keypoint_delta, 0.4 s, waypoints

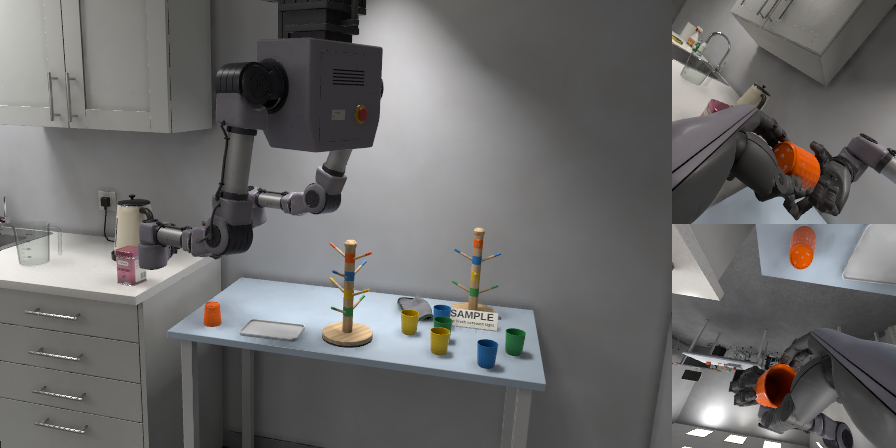R -393 464 1816, -65 -29 -70, 7 89 -44, 70, tips 15 4 124, 24 89 125, 5 90 125, -11 40 66, -27 38 60. L -428 455 1774, 65 17 74, 73 16 -67, 42, tips 15 -17 125, 23 -74 126, 5 -74 126, -12 -43 56, -28 -40 51. Base. Camera 1568, 1 22 98, 100 -3 0

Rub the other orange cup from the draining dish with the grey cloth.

R498499497501513494499487507t500507500i499491500m500491500r500500500l500500500 L500500500489497510511502490t504466491i499517496m500516494r500500500l500500500
